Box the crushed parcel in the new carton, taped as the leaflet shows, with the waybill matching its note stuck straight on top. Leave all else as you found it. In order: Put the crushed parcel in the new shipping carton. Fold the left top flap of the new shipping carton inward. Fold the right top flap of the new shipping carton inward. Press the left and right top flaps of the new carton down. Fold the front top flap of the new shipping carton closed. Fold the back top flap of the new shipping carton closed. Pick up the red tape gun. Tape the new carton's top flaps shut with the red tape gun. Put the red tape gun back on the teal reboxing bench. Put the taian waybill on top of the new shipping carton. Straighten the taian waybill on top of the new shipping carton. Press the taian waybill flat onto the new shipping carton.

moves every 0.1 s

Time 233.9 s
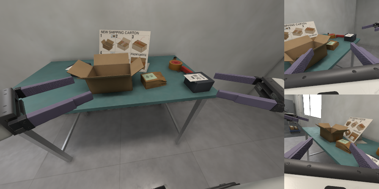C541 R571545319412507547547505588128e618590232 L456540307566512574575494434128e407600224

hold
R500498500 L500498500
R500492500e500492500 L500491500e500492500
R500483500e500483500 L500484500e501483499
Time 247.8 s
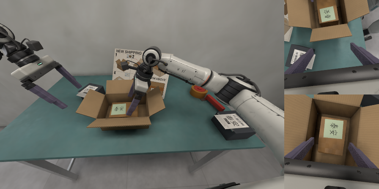C541 R488586333462592498495499600119e582546309 L423571329541591502505500400128e389540260

R542471502
R546475502500500501500
R547476502
R549479503499500501500 Le498496498
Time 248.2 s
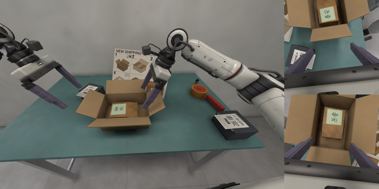C541 R508574334460592499495499600128e597542304 L423571329541591502505500400128e389540260

R549482503
R550490503 Le498495498
R549500502500499500500 L501500500
R540512502 L502507500
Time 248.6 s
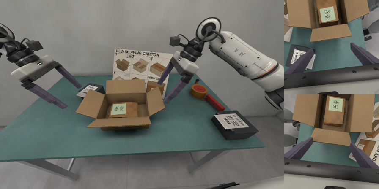C541 R530570335459591498495499600128e612541295 L423571329541591502505500400128e388538259

R526521502 L504516500
R508529501 L507526500
R493531500 L511530500
R482517499 L518517501
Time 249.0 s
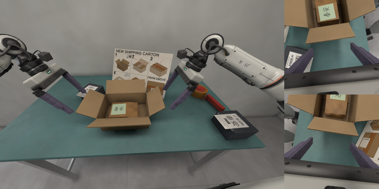C541 R535581335459591498494500600128e616545290 L427581329540591502505500400128e388543258

R476499498 L524498502
R474487498 L527486501
R473483499 L527483501
R470485499 L530486501
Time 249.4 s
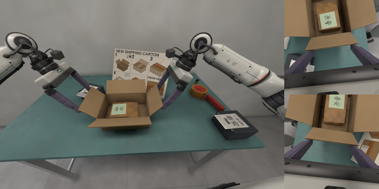C541 R524577335460591498495500600128e609544297 L437577330540592503506500400128e391542261

R468490498e479492515 L532491502
R468496498e479495513 L532496502e510496510
R468501498 L533501501
R469509498500500501500 L532508501
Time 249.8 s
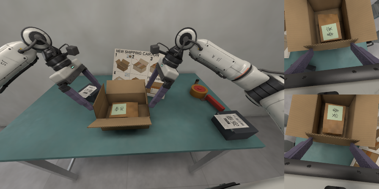C541 R510575334460592498495500600128e599542303 L452575331540592502506500400128e395541266

R470514499 L530514502
R470514499 L529515502
R471514499 L529515502
R479521499 L521520501
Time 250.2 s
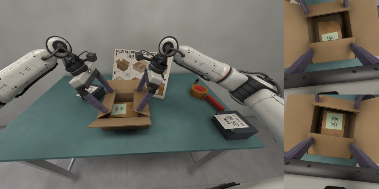C541 R498581333460591498495500600128e590545307 L464581332540592502506500400128e400544269

R489526499 L512526500
R495523500500499500500 L505523499500499499500
R499515501500497500500 L501516498500497499500
R501508501500493501500 L500508494500493500500
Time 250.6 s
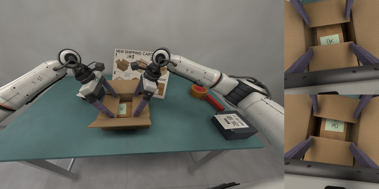C541 R494590333460591496492500600128e588549307 L468589331541591504507501400128e400549269

R502503502501489501500 L501504490499489500500
R503501503501485500500 L501502487499485500500
R502501504501483499500 L501502485499482500500
R501501504501482499500 L502502484498481500500
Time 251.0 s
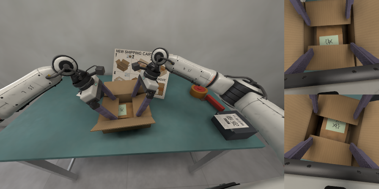C541 R495590334461591488472501596128e585549308 L469590326539591513528501404128e395550264

R500501503501481500500 L504502484498481500500
R500501503501481500500 L505502485498481500500
R500501503501481500500 L505502485498481500500
R499501503501481500500 L506502486499481500500
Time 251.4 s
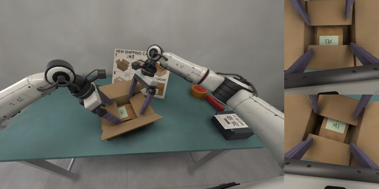C541 R494590334466591477446501584128e578548310 L472590320534591523554501416128e392551260

R498501502501482500500 L506502486499481500500
R497501502502482500500 L507503486498482500500
R497502502502482500500 L508503486498482500500
R496501501501482501500 L509502486498482499500
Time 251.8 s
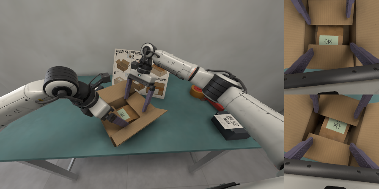C541 R493590334474591468424501565128e569545311 L475590315526591532576502435128e393551261

R496501501501482501500 L510502487498482499500
R495501500501483501500 L509502488499484499500
R495501500502485501500 L509502490499486499500
R496501500502490500500 L507502492498490499500
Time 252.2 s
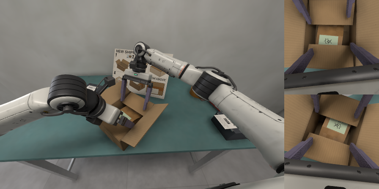C541 R491590334483591463410501544128e560543311 L478590310517591538590501456128e397551266

R497501501501494501500 L505502495498494499500
R498502501501497501500
hold
hold
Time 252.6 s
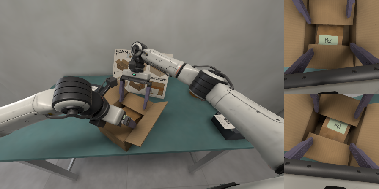C541 R491590334485591462408501538128e557542311 L479590309515591539592501462128e399551267

R500497502500502501500 L500497498499503500500
R502492502500505501500 L498492497499506500500
R505482503501511501500e519489502 L494483495498510499500
R507475501501515501500e526485502 L490476495498514499460
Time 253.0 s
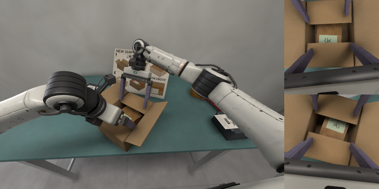C541 R492586334482591464411500546128e561540312 L478586308518591536589500454128e397549266

R505475497501517501500 L487472497500515499460
R503477494500518500500 L484472498500514499460
R500478492500518500500 L483472498501514498500
R499480492500518500500 L483474499501513498460
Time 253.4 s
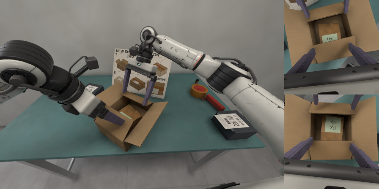C541 R493576332472592471426499568128e571536311 L472574306528591531577499436105e390544260

R499485491499518500500 L483480504501512499460
R499489491499519500500 L484486511501511499460
R499494491500519500500 L484493518501510499460
R499498491500518500500 L484499522501510499460
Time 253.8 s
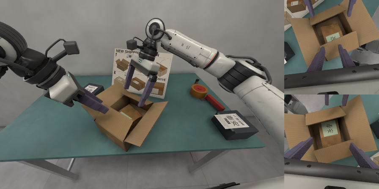C541 R493570328465592480449499586128e579535310 L465567311535590527564498423038e386543256

R499500491499518500500 L484501524501509499462
R498500490499519500500 L484501525501509499500
R499500490500519500500 L484501525501510499500
R499499491500518500500 L484501524501510499500
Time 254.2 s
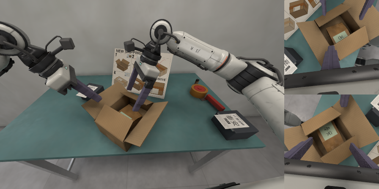C541 R492570324461592491475499597128e585535309 L457567321540589522552498415000e387544257

R499499491499518500500 L484501524502509499500
R499500491499519500500 L483502523502508500500
R499501492500519500500 L481503521501506500500
R500503493500518500500 L479504519501503500500
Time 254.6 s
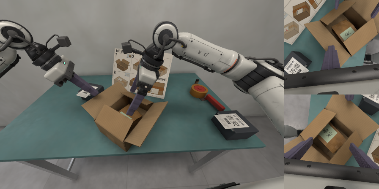C541 R492570320460592502504499600128e589533308 L450568331544588518541498409000e390544260

R500504493500518500500 L477505517501501500500
R500505493499518500500 L478506515
R500506495499515500500 L482507513
R500510497500511500500 L487509509
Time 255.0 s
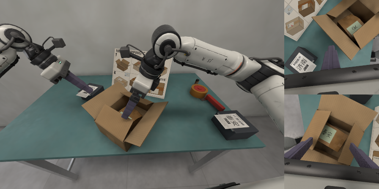C541 R492572317462592512530500596128e589532307 L440571338545588518540499408000e391543261

R499519498500506500500 L495515503
R499527499 L501522499
R500530500 L505525497
R501529500 L508522495
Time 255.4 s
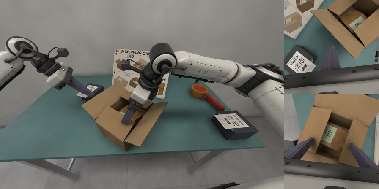C541 R491583317463592514535500594128e590537307 L440579338544588518540499408000e390547259

R500520500 L513510491
R500510499 L519497487
R500504500 L522487485
L524483484
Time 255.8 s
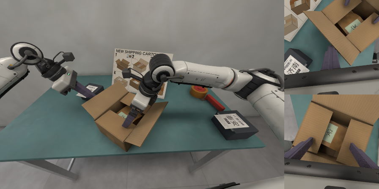C541 R491588317463592514535499594128e590540307 L447579333544588519541500409000e389549257

L526486483
L528490483
L529497482
L529503482
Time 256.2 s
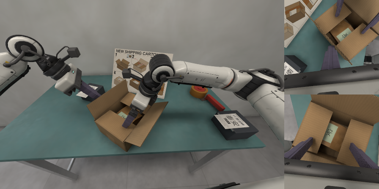C541 R491588317463592514535500594128e590540307 L459574326544588519541500409000e389548258

L528510482
L527514483
L527514483
L527513483
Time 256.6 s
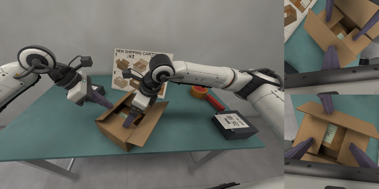C541 R492588316463592514535500594128e591540307 L470579319543588520541500409000e390551259

L520517488
R499500501 L512518494
R500493501 L506515497
R502484501500500500460 L503510498
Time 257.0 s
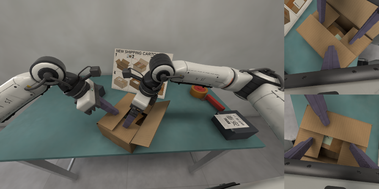C541 R492587316463592513535500594128e591539307 L475584316544588520541500409000e391554259

R508470500501501501460e506482499
R517462498501503501460 L502509499
R532467493501507501500
R544478489500510500460
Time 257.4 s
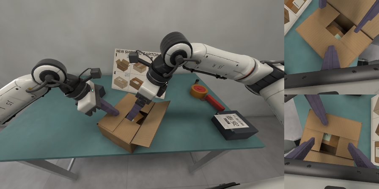C541 R500574315463591517540500592105e598533304 L475585316544588520540500409000e391554258

R550485487500511500460
R550489485500511501472
R548497480500508501500
R543507478
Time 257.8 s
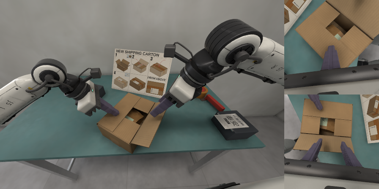C541 R521569308464590523554500584060e617531291 L475585316544588519540500409000e391554258

R529520484499501499500
R513529493
R498531502
R489525507
